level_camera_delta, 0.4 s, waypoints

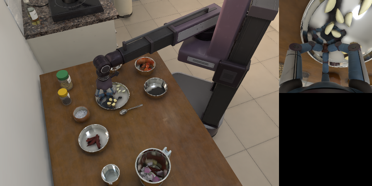R -208 990 748, -8 100 3, 24 4 -97, 16, tips 0 -17 131, 13 8 131, -13 8 132. Camera 1756, -1 80 61, 100 1 0

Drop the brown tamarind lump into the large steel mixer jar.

R500501499497501491512t500495501i506503501m494503500
